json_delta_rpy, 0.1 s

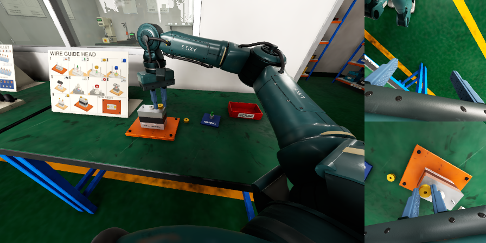R 505 -158 118, 0 0 -100, -8 100 0, 24. L 264 387 240, 0 0 -100, 0 100 0, 110. Base. Head -28 37. Camera 106 -41 344, 70 -37 -60, -47 -88 0

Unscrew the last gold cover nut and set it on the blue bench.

{"right": {"rotation": {"roll": 0.0, "pitch": 0.0, "yaw": 1.3}, "grip": 0.35}}
